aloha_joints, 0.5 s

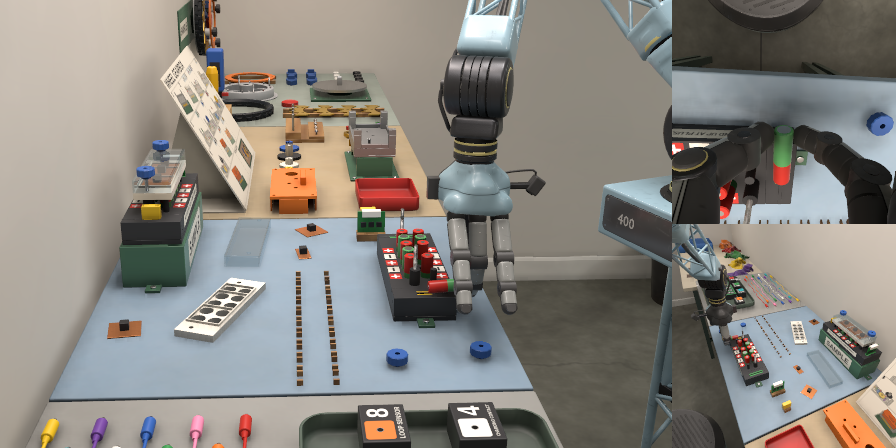R joints 82 43 80 144 -62 46 -24, 431 -85 61, 2 5 -100, 33 94 5, 16, tips 0 -21 176, 30 117 164, 0 18 178, -30 120 161. Torso joints 477. Camera 1043 862 558, -37 -86 -35, -92 39 0
[1.423, 0.748, 1.392, 2.505, -1.081, 0.800, -0.419, 0.10, 0.000, -0.021, 0.176, 0.030, 0.117, 0.164, 0.000, 0.018, 0.178, -0.030, 0.120, 0.161, 0.477]

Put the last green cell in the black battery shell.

[1.534, 0.711, 1.543, 2.497, -1.011, 0.832, -0.468, 0.00, 0.000, -0.019, 0.175, 0.030, 0.120, 0.160, 0.000, 0.014, 0.177, -0.030, 0.116, 0.164, 0.477]
